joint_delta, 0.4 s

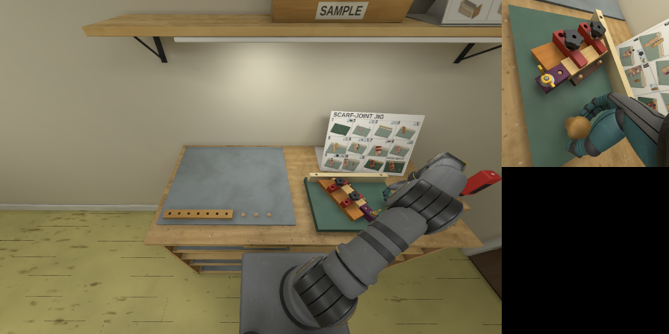R joints 57 49 2 60 5 69 -86, 349 -421 951, -44 -24 -87, 76 42 -50, 43, tips 13 11 105, 21 67 105, 6 67 105. Torso joints 574. Base. Head 0 49. Camera 18 158 1544, 66 0 -75, 0 -100 0

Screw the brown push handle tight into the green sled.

R517494537513469518309501t500499500i500500500m500500500
